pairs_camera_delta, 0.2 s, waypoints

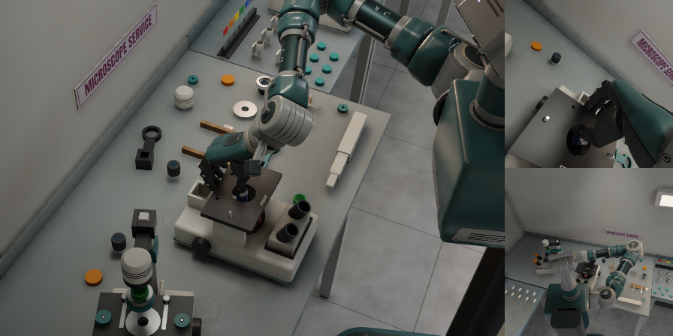R -51 36 1396, -2 69 72, -93 -28 24, 29, tips 16 26 124, 21 70 125, 4 70 125, -12 69 122, -28 67 109. Base. Camera 1186, 5 -68 -73

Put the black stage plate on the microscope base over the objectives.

position x=+0 y=+0 z=+0 rotation rx=+0.0 ry=+0.1 rz=-0.1 grip=+3 thumb thumb_x=+0 thumb_y=-1 thumb_z=+0 index index_x=+0 index_y=+1 index_z=+0 middle middle_x=+0 middle_y=+3 middle_z=+0 ring ring_x=+0 ring_y=+3 ring_z=+0 little little_x=+0 little_y=+3 little_z=+0 | base forward=+0 left=+0 turn_left=+0.0
